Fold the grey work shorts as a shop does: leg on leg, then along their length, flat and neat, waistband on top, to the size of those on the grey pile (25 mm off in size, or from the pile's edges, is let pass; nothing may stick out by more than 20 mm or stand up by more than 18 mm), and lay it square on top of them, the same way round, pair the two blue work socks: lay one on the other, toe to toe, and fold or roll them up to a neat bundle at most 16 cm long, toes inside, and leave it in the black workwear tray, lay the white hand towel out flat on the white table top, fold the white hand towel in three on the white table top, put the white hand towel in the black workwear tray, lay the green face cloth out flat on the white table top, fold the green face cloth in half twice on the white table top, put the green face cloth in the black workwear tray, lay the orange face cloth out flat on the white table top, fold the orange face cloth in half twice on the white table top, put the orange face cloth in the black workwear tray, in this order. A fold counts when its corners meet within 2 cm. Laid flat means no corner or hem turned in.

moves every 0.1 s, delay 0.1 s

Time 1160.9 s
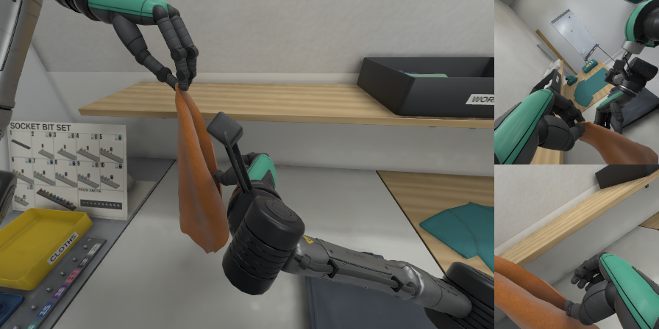C535 R488556331438542566573500569029t515525625i521568625m504569625r488569622l473571610e573578279 L471517333534594495407535514000t517455622i522443625m504448624r487450622l472447609e404544298 E508528

R497500504t500501500l500499500
R493501508
R492501510
R491501510
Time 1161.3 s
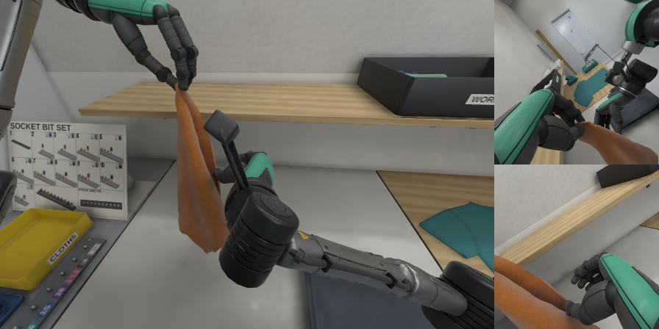C535 R486556333438542566573500569028t515525625i521568625m504569625r488569622l473571610e571578279 L471516333534594495407535514000t517455622i522443625m504448624r487450622l472447609e404544298 E508528

R492501509
R492502509m500499500
R492502509e494496504
R492501509
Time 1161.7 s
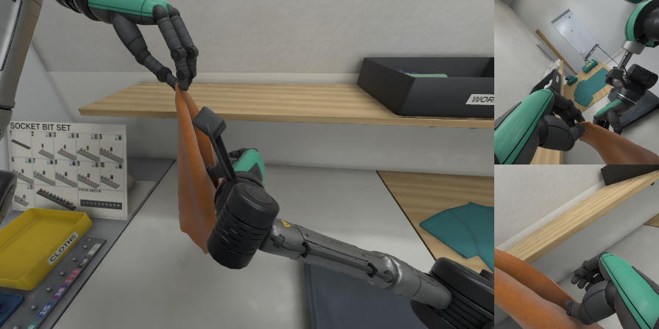C535 R483557337438542566573500569028t515526625i521568625m504569625r488569622l473571610e568577280 L471517333534594495407535514000t517455622i522443625m504448624r487450622l472447609e404543298 E508528

R492501510
R493501509499500500500
R496500505
hold
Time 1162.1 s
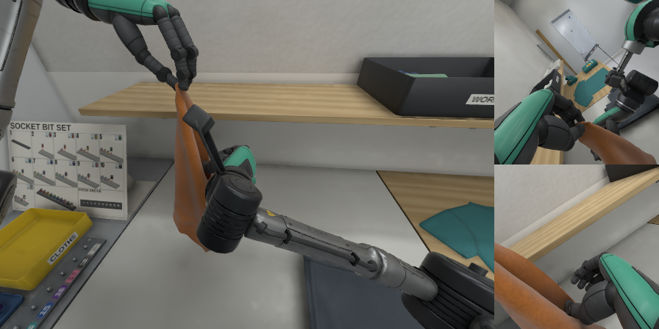C535 R479557342438542566573500569028t515526625i521568625m504568625r488569622l473571610e565576282 L471517333534594495407535514000t517455622i522443625m504448624r487450622l472447609e404544298 E508528

hold
hold
hold
hold
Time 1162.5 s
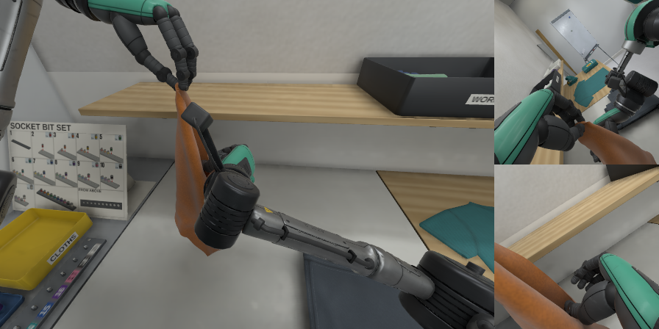C535 R479557342438543566573501569028t515526625i521568625m504568625r488569622l473571610e565576282 L471517333534594495407535514000t517455622i522443625m504448624r487450622l472447609e404544298 E508528

hold
hold
hold
hold
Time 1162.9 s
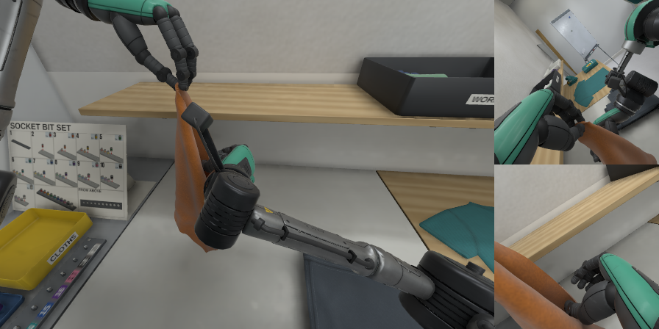C535 R479557342438543566573501569028t515526625i521568625m504568625r488569622l473571610e565576282 L471517333534594495407535514000t517455622i522443625m504448624r487450622l472447609e404544298 E508528

hold
hold
hold
hold
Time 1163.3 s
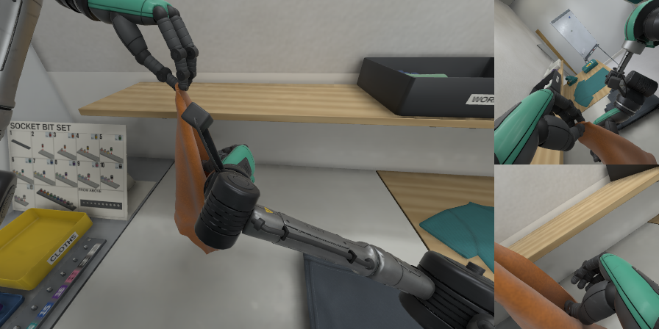C535 R479557342438543566573501569028t515526625i521568625m504568625r488569622l473571610e565576282 L471517333534594495407535514000t517455622i522443625m504448624r487450622l472447609e404544298 E508528

hold
hold
hold
hold
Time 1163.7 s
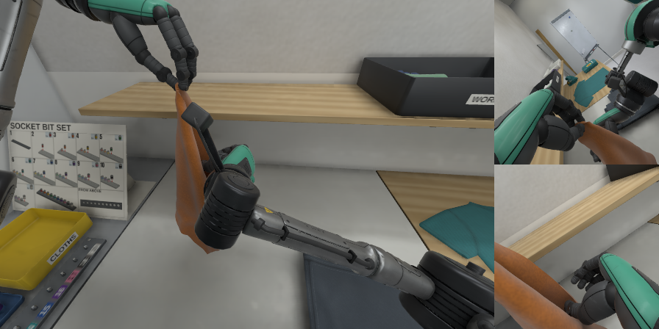C535 R479557342438543566573501569028t515526625i521568625m504568625r488569622l473571610e565576282 L471517333534594495407535514000t517455622i522443625m504448624r487450622l472447609e404544298 E508528

hold
hold
hold
hold
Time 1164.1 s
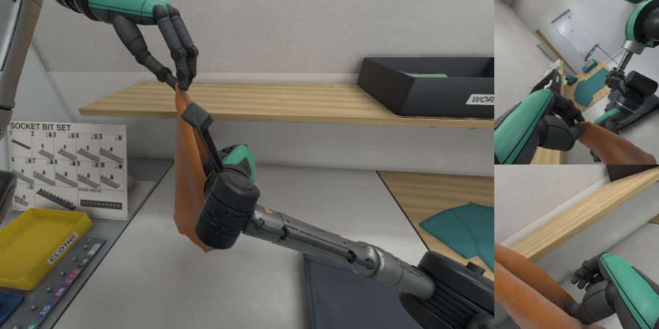C535 R479557342438543566573501569028t515526625i521568625m504568625r488569622l473571610e565576282 L471517333534594495407535514000t517455622i522443625m504448624r487450622l472447609e404544298 E508528

hold
hold
hold
hold
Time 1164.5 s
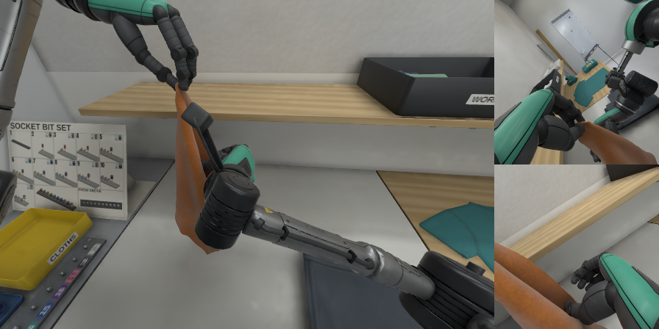C535 R479557342438543566573501569028t515526625i521568625m504568625r488569622l473571610e565576282 L471517333534594495407535514000t517455622i522443625m504448624r487450622l472447609e404544298 E508528

hold
hold
hold
hold
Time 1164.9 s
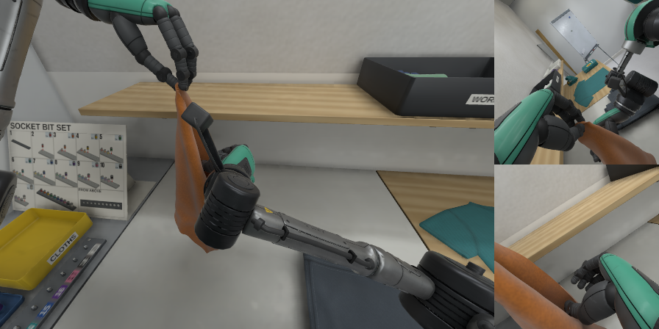C535 R479557342438543566573501569028t515526625i521568625m504568625r488569622l473571610e565576282 L471517333534594495407535514000t517455622i522443625m504448624r487450622l472447609e404544298 E508528

hold
hold
hold
R500500500t500499500m500501500l500501500
R499500502500495500500 L500499500
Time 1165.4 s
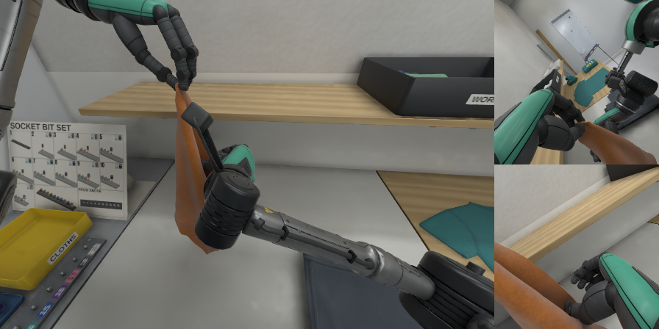C535 R479557342438543566573501569028t515526625i521568625m504568625r488569622l473571610e565576282 L471517333534594495407535514000t517455622i522443625m504448624r487450622l472447609e404544298 E508528

R499500505501490500500i500501500m500502500r500501500
R499499505501488500500t500499500l500501500 L501498500
R499499505500488501500t500498500i500502500m500502500r500502500l500502500
R499499505500488501500e517496497
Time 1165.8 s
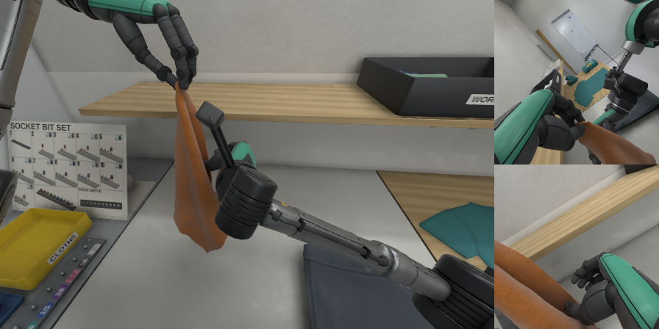C535 R478557344429542557562500578030t515524625i521569625m504570625r488570622l473572610e569576281 L471516334534594495407535514000t517455622i522443625m504448624r487450622l472447609e404543298 E508528

R499500506500488500500t500498500i500502500m500502500r500502500l500502500 L499499500
R499499506501488500500m500501500 L500498500
R499499506501488500500t500498500i500502500m500501500r500502500l500502500 L500498499
R499500506500488500500t500499500m500501500 L500498499
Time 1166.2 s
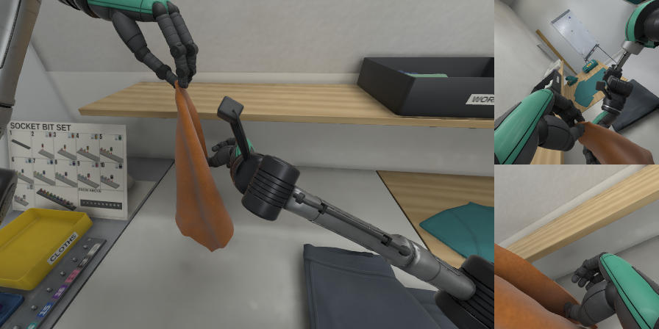C535 R477557346420542543547500588034t515522625i521571625m504572625r487572622l473574610e576575279 L471516334534594495407535514000t517455622i522443625m504448624r487450622l472447609e404543298 E508528

R499500505500489500500 L500497500
R499499503500493500500 L500493500
L501489499
L500486499
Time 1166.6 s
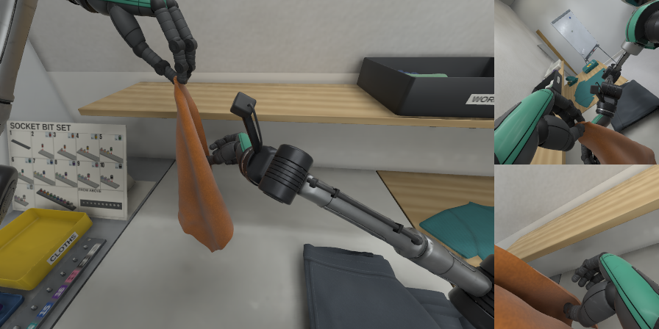C535 R476557347415542532535500594036t515522625i521573625m504572625r487573622l473575610e580573279 L471514333534594495407535514000t517455622i522443625m504448624r487450622l472447609e405542299 E508528

L500485500
L500485500
L500486500
L500486499
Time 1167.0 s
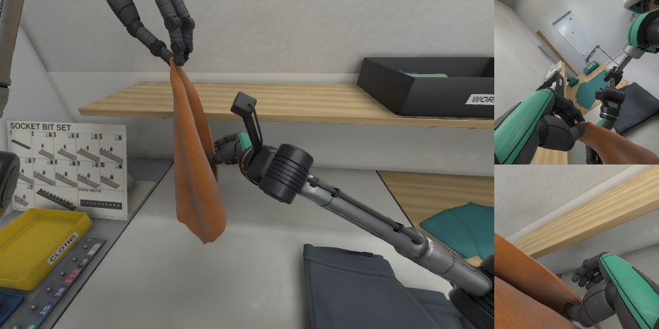C535 R476557347415542532535500593036t515522625i521573625m504572625r487573622l473575610e580573279 L471507334534594495407535515000t517455622i522443625m504448624r487450622l472447609e407538300 E508528

L500486499500500499500e502489501
L500486500
L500486500
L500486500
